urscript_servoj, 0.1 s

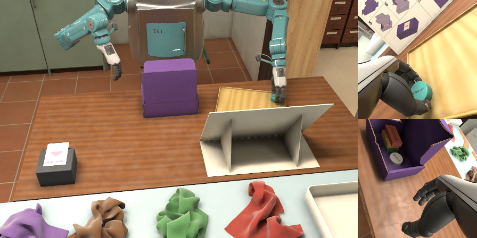R joints 69 50 -38 115 74 -101 17, 470 -243 987, -22 -14 -97, 80 54 -26, 50, tips 15 14 124, 22 79 125, 4 79 125. L joints 65 81 -67 98 66 -45 29, 523 476 862, 0 0 -100, -100 -7 0, 38, tips 15 -21 124, 21 -74 125, 4 -75 125. Torso joints 248. Base. Camera 1879 -30 1866, -77 4 -63, 5 100 0
servoj([1.2002, 0.8669, -0.6556, 2.0087, 1.2970, -1.7701, 0.2998]) # right
rq_move(122) # right
set_thumb([0.015, 0.014, 0.124]) # right
set_index([0.022, 0.079, 0.125]) # right
set_middle([0.004, 0.079, 0.125]) # right
servoj([1.1312, 1.4205, -1.1668, 1.7183, 1.1470, -0.7890, 0.5092]) # left
rq_move(153) # left
set_thumb([0.015, -0.021, 0.124]) # left
set_index([0.021, -0.074, 0.125]) # left
set_middle([0.004, -0.075, 0.125]) # left
set_torso([0.248])
set_base([0.000, 0.000, 0.0000])

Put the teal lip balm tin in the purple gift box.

rq_move(121) # right
servoj([1.1487, 1.4282, -1.1520, 1.7283, 1.1656, -0.8189, 0.4970]) # left
rq_move(192) # left
set_thumb([0.016, -0.036, 0.121]) # left
set_index([0.020, -0.065, 0.124]) # left
set_middle([0.004, -0.069, 0.123]) # left
set_base([0.000, 0.000, 0.0002])
